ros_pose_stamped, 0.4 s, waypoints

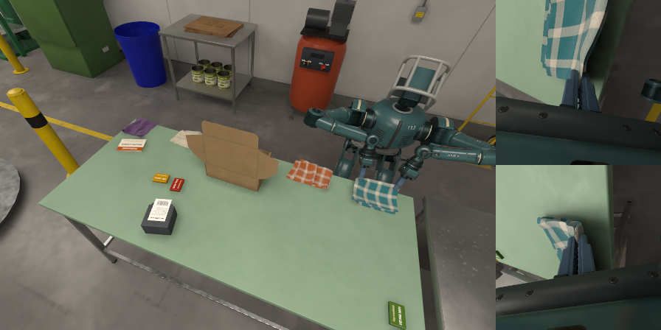R 386 -110 881, 47 9 -88, -88 0 -47, 4. L 385 60 883, 46 -21 -86, -88 1 -47, 4. Base. Camera 1364 -392 1857, -64 -22 -74, -36 93 2
right_pose: {position: {x: 0.3859, y: -0.1098, z: 0.8811}, orientation: {x: -0.694, y: 0.677, z: -0.141, w: 0.201}}
right_gripper: {position: 0.0035}
left_pose: {position: {x: 0.3855, y: 0.0601, z: 0.8835}, orientation: {x: -0.660, y: 0.704, z: -0.242, w: 0.099}}
left_gripper: {position: 0.0038}
base: {forward: 0.0000, left: 0.0000, turn_left: 0.000}

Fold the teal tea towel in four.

right_pose: {position: {x: 0.3529, y: -0.1111, z: 0.8468}, orientation: {x: -0.696, y: 0.681, z: -0.129, w: 0.188}}
right_gripper: {position: 0.0000}
left_pose: {position: {x: 0.3522, y: 0.0607, z: 0.8496}, orientation: {x: -0.664, y: 0.706, z: -0.231, w: 0.086}}
left_gripper: {position: 0.0003}
